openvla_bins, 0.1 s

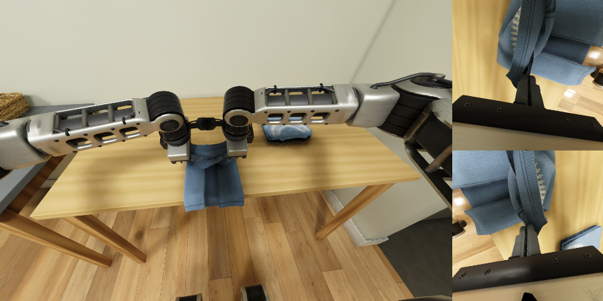R 22 2 506, -2 42 91, -8 -91 41, 2. L -119 13 501, -2 41 91, 9 91 -41, 2. Base. Head -7 45. Camera 1256, 0 -71 -70

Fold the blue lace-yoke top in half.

130 130 129 127 126 127 0 129 129 127 129 126 127 0 128 128 128 128 128
